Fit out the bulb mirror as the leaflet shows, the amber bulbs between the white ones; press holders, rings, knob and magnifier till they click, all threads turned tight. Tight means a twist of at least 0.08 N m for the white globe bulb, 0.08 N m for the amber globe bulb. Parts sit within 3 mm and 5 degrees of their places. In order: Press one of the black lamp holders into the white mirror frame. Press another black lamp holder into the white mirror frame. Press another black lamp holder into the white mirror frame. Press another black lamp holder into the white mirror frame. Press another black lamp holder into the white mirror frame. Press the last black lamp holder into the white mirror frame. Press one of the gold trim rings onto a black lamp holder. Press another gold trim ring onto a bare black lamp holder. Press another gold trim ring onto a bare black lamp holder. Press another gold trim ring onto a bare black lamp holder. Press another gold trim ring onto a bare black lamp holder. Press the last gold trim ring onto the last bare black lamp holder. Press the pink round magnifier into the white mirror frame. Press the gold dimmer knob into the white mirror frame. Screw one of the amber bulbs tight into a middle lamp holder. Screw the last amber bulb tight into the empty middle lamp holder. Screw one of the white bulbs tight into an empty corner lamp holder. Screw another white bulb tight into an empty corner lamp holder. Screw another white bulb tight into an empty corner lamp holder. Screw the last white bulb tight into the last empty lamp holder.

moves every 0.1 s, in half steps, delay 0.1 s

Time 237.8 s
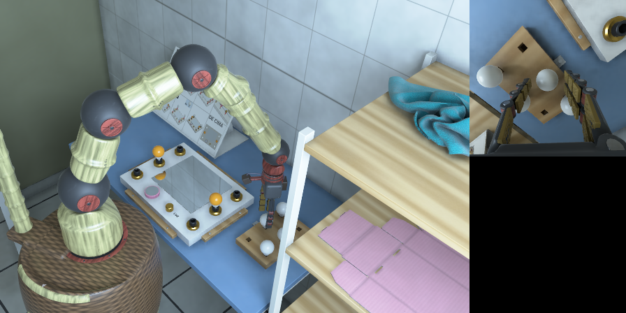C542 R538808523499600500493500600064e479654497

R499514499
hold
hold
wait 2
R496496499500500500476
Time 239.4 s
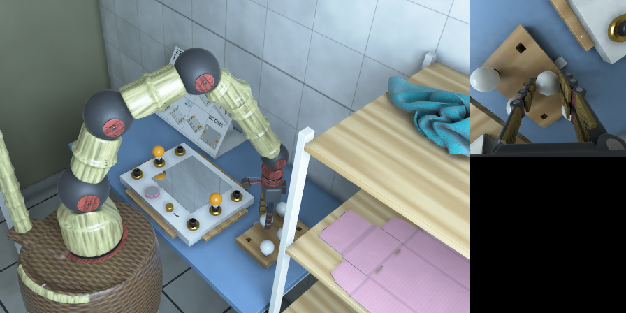C542 R538811523500600500492500600043e481656498

R484448512500474500500
R472448528500474500500
R453454552500474500500
R438462568500474500500
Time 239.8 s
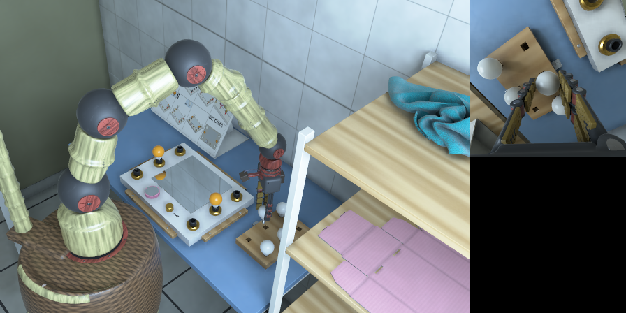C542 R535802526500600500474500597043e475650498

R430470574500474500500
R429474576501474501500
R427478577500472503500
R429480578501472501500
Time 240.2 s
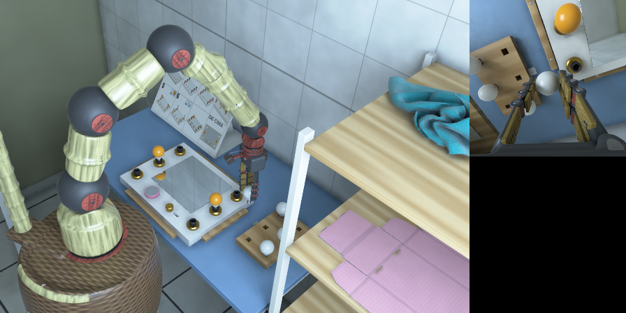C542 R521795541501600500456501590043e465645504

R429482578501474501500
R427484577501474501500
R424486577501474501500
R426486579501474501500
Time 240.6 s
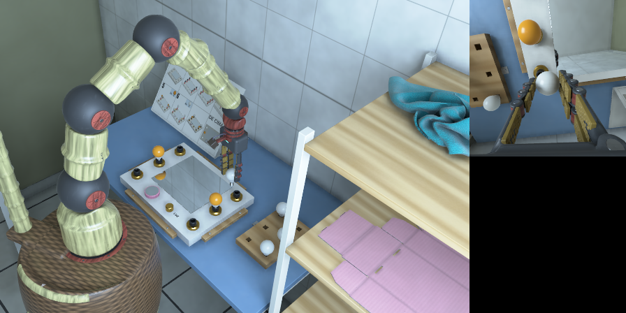C542 R507792558501600500439501579043e456643511

R429488578501474501500
R429490578501472501500
R427492577501472501500
R426494579501474501500
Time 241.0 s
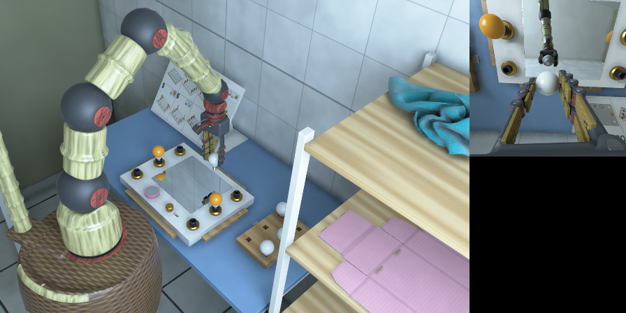C542 R491790576501600500424501565043e449643519

R427496580501474501500
R429496578501474501500
R429502576501474501500
R430504577501472501500
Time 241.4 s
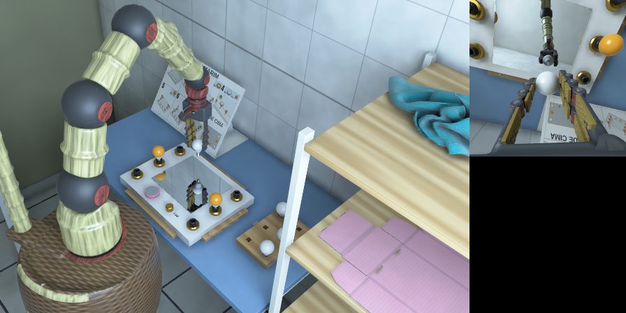C542 R476789593501600499413501549043e442645527

R434510572501472501500
R441516565501474501500
R461524543501474501500
R481526521501476501500
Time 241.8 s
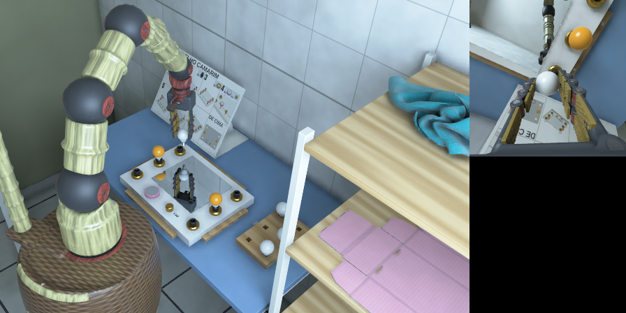C542 R462792609501600499405501530043e436650537

R495516506503484503500
hold
hold
hold
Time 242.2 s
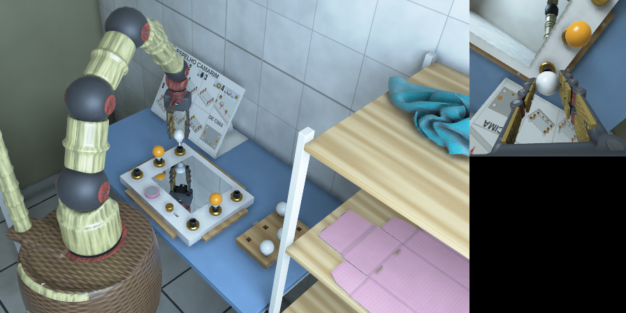C542 R459796613500600500402500518043e435653540

hold
hold
R503498497
R504498496
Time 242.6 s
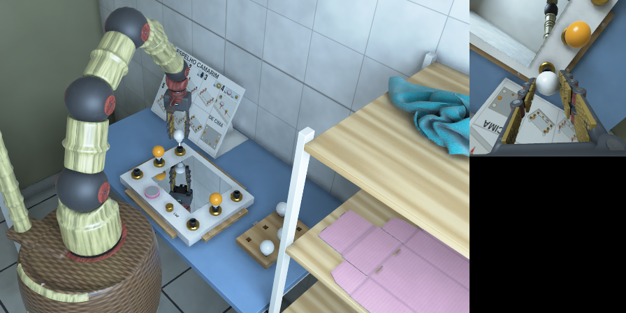C542 R459796613500600500402500518043e435653540

hold
hold
hold
R500500497
R501504496
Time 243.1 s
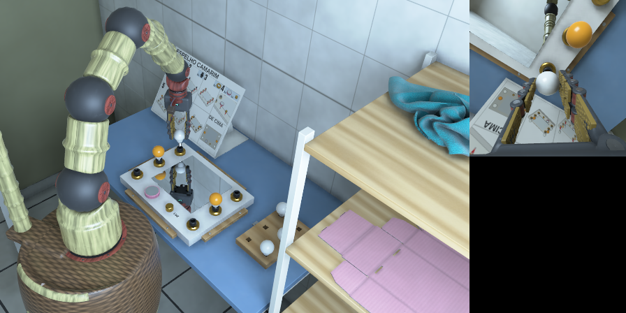C542 R459796612500600500402500518043e436653540

R501506496
R500506497
R500508497
R500508497
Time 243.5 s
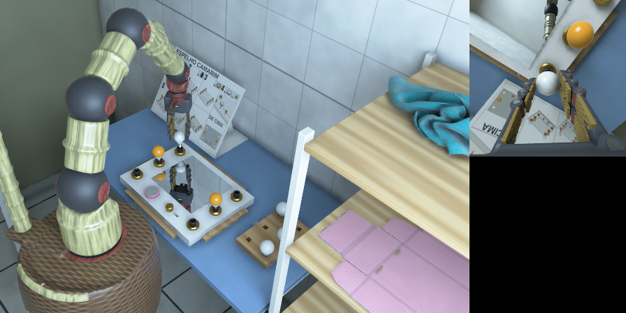C542 R459798612500600500402500518043e436654541

R501506499
R501506499
R503506497
R501504496
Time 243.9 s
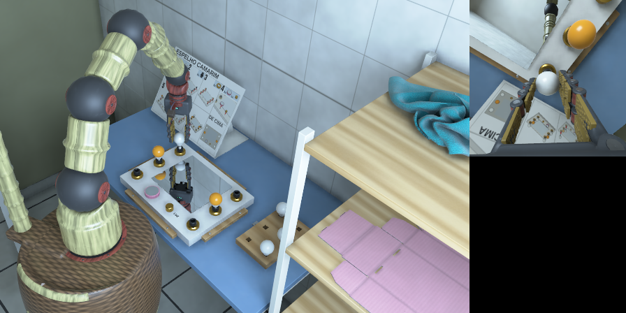C542 R459800612500600500402500518043e436655542

R501502496
hold
hold
R500502497500548500500
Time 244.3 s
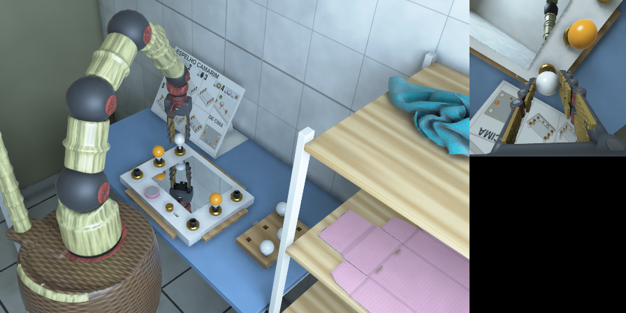C542 R459801612500600500402500518042e436656542

R501502496500598500500
R501502496499616501500
R501502496499618501500
R501502496501618501500
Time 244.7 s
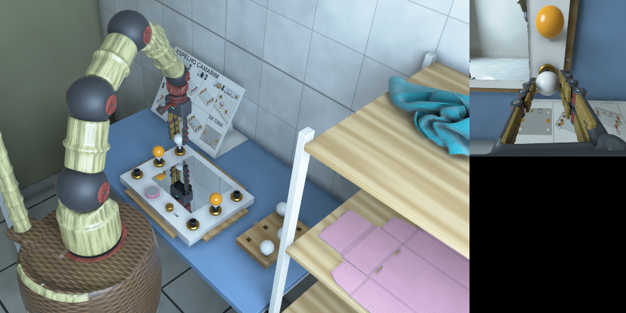C542 R460801612500600500443500582042e436656542

R500502494501618501500
R498502496501618501500
R500502497499618501500
R501502496500618503500
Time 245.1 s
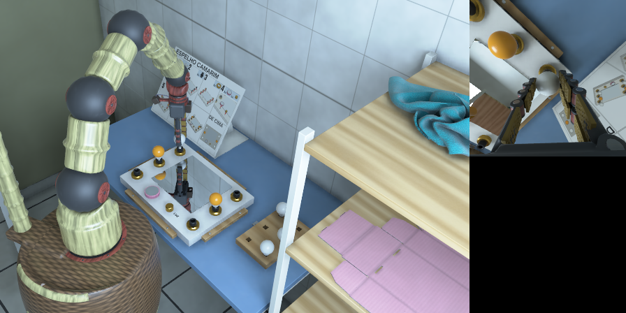C542 R459801612500600500516500599042e436656542

R501502496501618501500
R500502494500618500500
R501502496500618500500
R501502496501618501500
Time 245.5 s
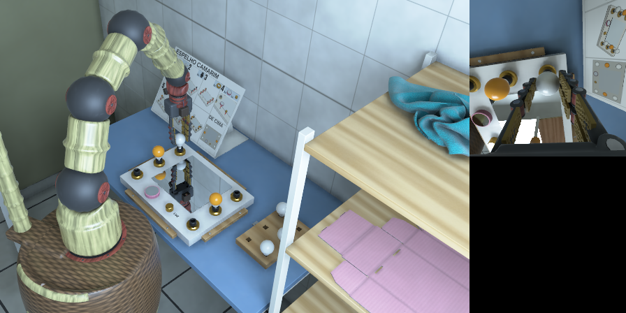C542 R459801612500600500586500551042e436656542

R501502496501610501500
R501502496500570500500
R501502496500526500500
hold
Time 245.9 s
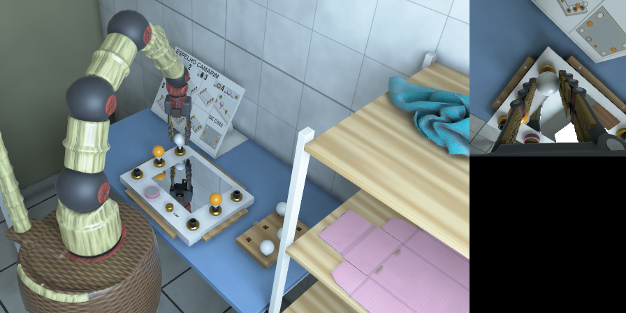C542 R459801612500600500600500490042e436656542

hold
R500496497
hold
hold
hold
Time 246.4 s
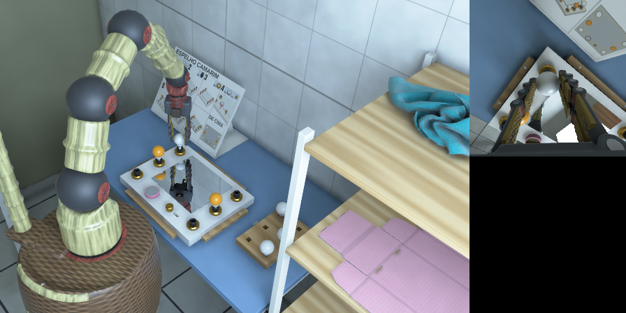C542 R459801612500600500599500490042e436656542

R503496497500500500512
hold
hold
hold
R500496497
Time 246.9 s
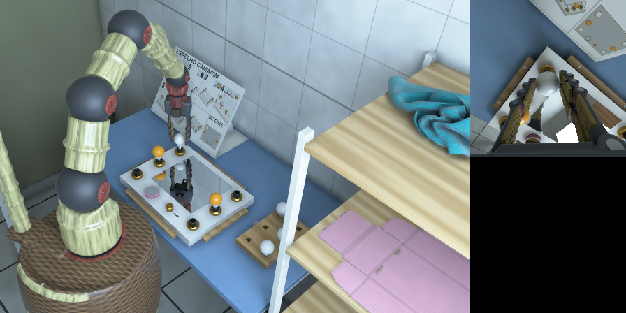C542 R460801612500600500599500490051e436656542

hold
R500498497500482500500
R500500497500436500500
R501500496500398500500
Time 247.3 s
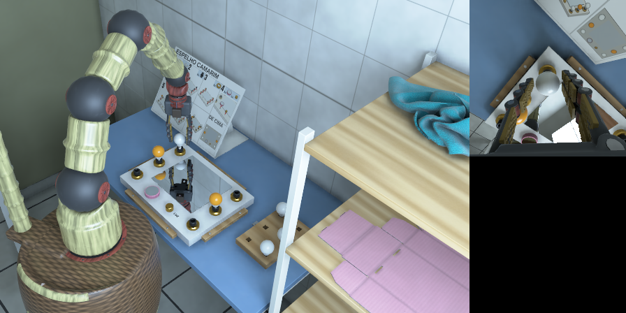C542 R459801612500600500600500501054e436656542

R501498496500382500500
R501496496500380500500
R500496497499380499500
R500496497499380499500
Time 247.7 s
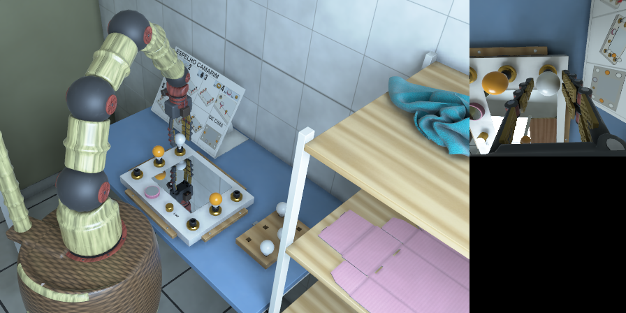C542 R459801612500600500563500577054e436656542

R501496499500380500500
R501496499500382500500
R503496497500382500500
R501496496500380500500
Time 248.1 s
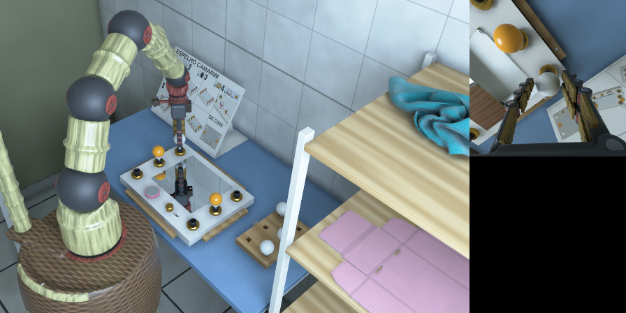C542 R459801612500600500479500598054e436656542

R500496497501380499500
R500496497501380499500
R500496497500382500500
R501496499499382499500
